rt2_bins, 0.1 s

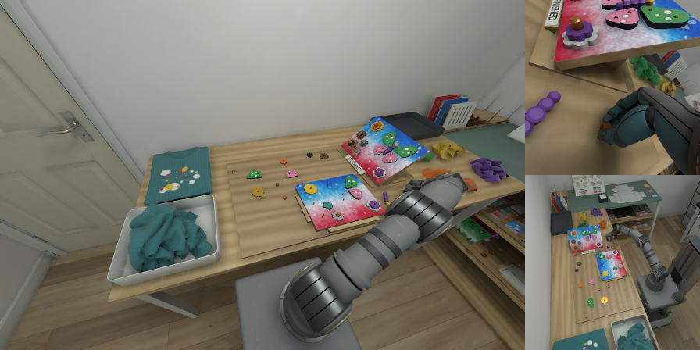R 303 -567 25, 0 0 -100, 75 -66 0, 11, tips 13 26 105, 18 50 106, 3 49 106. Base. Camera 17 137 622, 67 -17 -72, -25 -97 0

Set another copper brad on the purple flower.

0 128 128 128 128 128 128 255 128 131 127 128 126 127 128 128 127 128 128 128
